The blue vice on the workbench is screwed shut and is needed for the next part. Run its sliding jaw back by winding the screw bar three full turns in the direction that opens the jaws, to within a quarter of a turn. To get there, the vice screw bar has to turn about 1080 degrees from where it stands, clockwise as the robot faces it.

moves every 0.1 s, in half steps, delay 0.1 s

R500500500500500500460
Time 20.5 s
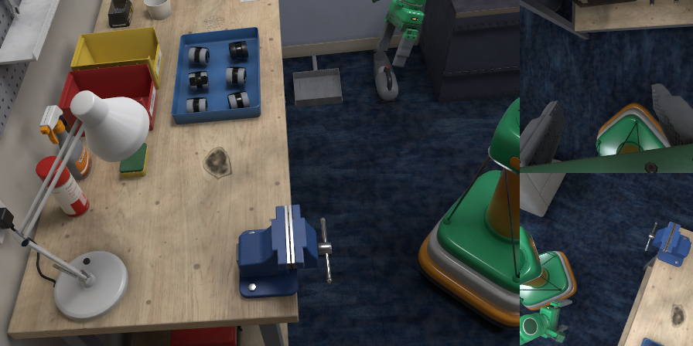C551 R559730519468590469478525594094e629626526

R496500494499500502460
R489502480500500504460
R479504463499500506460
R471506446500500511460
R460510426498502514460
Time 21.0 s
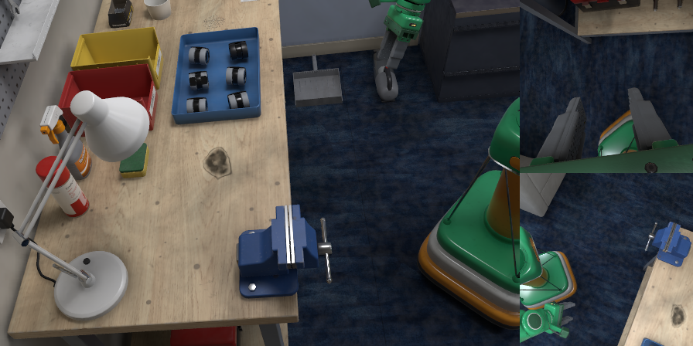C551 R554731512464588469476524594033e628627524

R449514406499502517467
R441516394498502519500
R439516389500504520500
R438514391502506520500
R440514391502506520500
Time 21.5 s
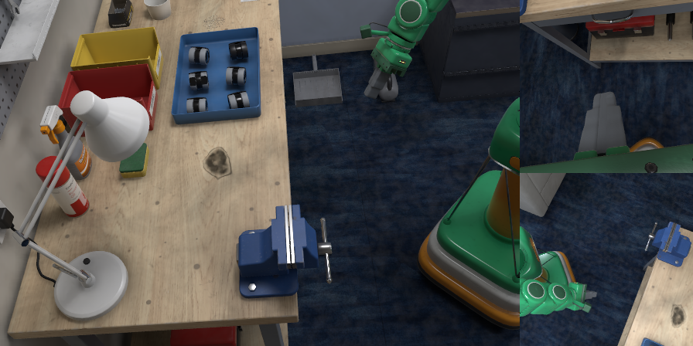C551 R539735484450581470475520595000e618632513

R442516392502508520500
R446516394502508520500
R449516397503508523500
R450518398504510526500e448538434
R453518397504510526500
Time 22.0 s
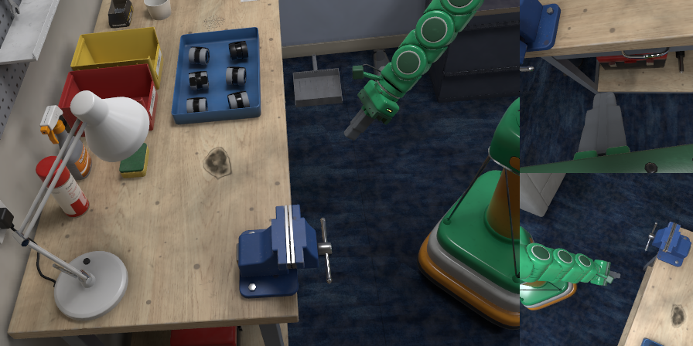C551 R524739456434571476479513597000e604639496

R458516395505510528500
R462520396504512532500e446560418
R469520400504512537500
R474518404505512539500
R481520409504514541500e461582379
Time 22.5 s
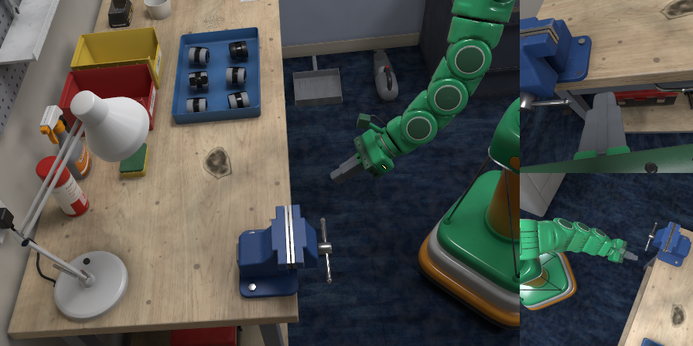C551 R514744429415550485486504599000e590655473

R489518410502516545500e473588362
R496516418504514547500e479596367
R503514432503512543500e486594385
R507514449502510536500e493584405
R509510465501508529500
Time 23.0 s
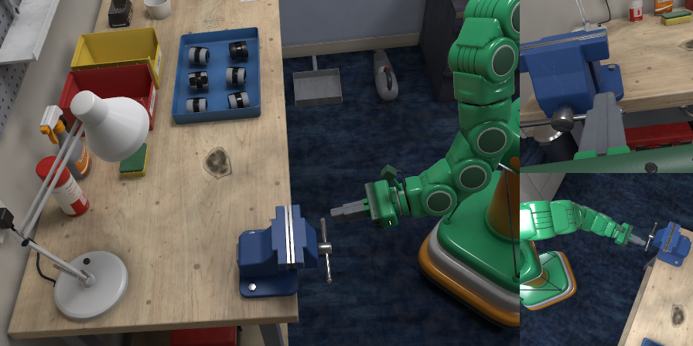C551 R512748410401517497496499600000e585677442

R509508480501506518500
hold
hold
R500500500499500502500
hold
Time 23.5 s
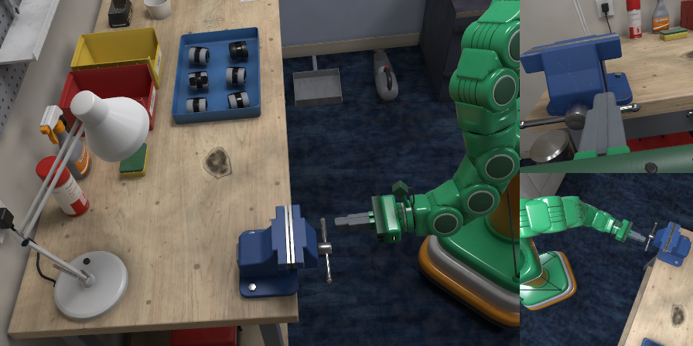C551 R513748407400509499499499600000e585682436

hold
R479498508
R458496517
R455502518
R464512513
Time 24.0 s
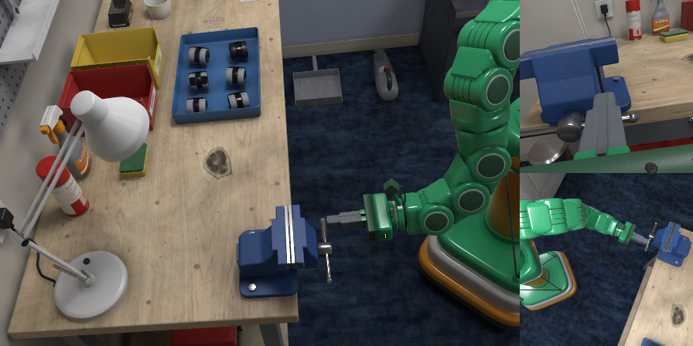C551 R506749409400509499499499600000e582683439

R481518509
R494520508e493514497
R499528508e492520494
R499540506e488532493
R501554498e486546483
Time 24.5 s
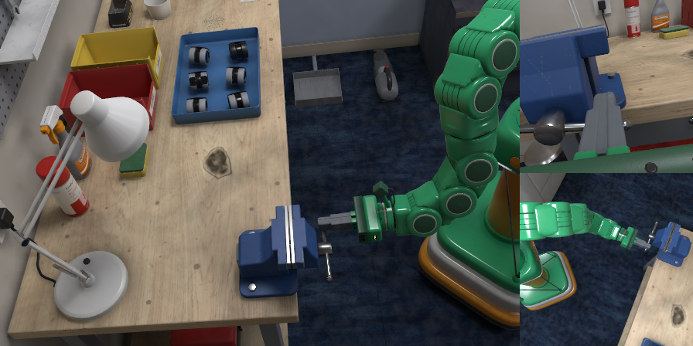C551 R504755411400508499499499600000e578688438

R502568486e488558468
R502574460e495566446
R504568430e507562424
R507542407e525540413
R508504397
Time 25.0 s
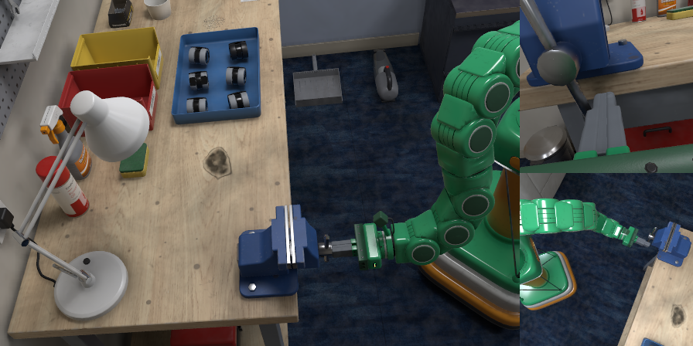C551 R504771398400508500500499600000e579703422

R510464402
R511432415
R509406449
R505392483e522414520
R503394523e511412550
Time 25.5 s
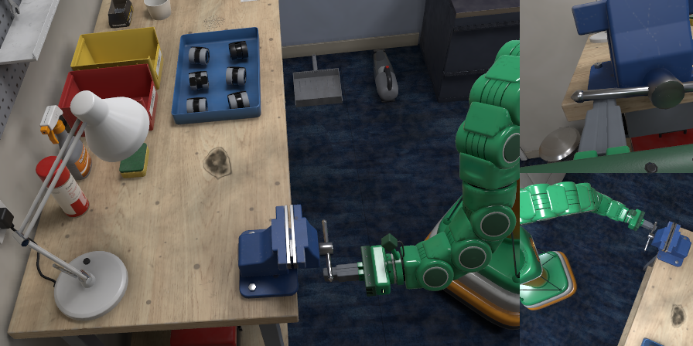C551 R505754383400510500500500600000e587690415

R500410556e500422576
R498440586e489444591
R498478601e481472590
R496518601e474504576
R494552593e465534555
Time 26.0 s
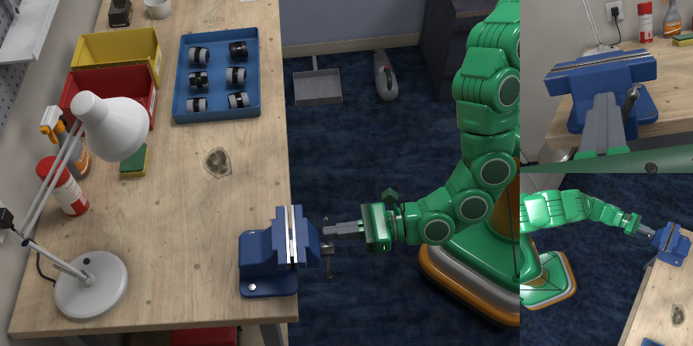C551 R506743403400509498498500600000e584679436

R496584566e463564521
R499604532e465584489
R500604491e476590459
R503594453e492584433
R506568422e512562416
